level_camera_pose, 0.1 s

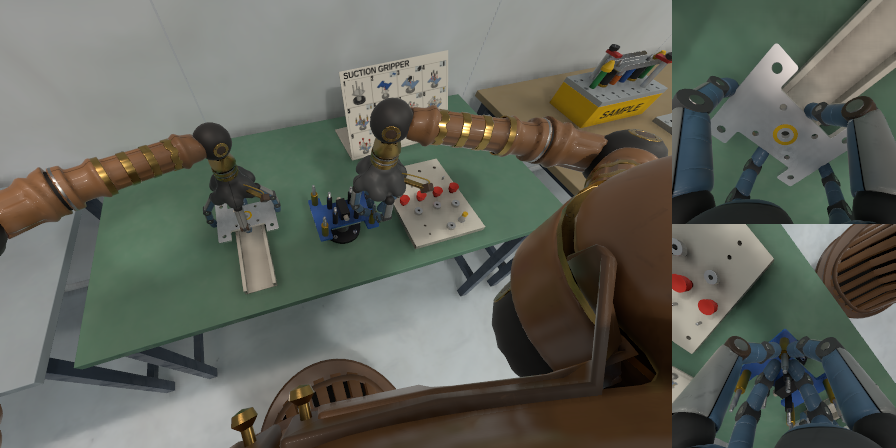R 104 624 463, 0 100 0, -94 0 -33, 19, tips 0 -19 177, 19 0 177, 0 19 178, -19 0 178. L -276 711 506, 0 100 0, 30 0 -95, 79, tips 0 52 178, 95 1 180, 0 -46 178, -95 1 180. Camera 770, 0 83 55, 100 0 0
R526656366500600500406500467019t500500500i500500500m500500500r500500500 L431678377500600500530500405079t500500500i500500500m500500500r500500500

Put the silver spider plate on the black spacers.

R526644366500600500406500467032t500493501i507500501m500507501r492500500 L431666376500600500530500405064t500490497i477498502m500519493r522499502
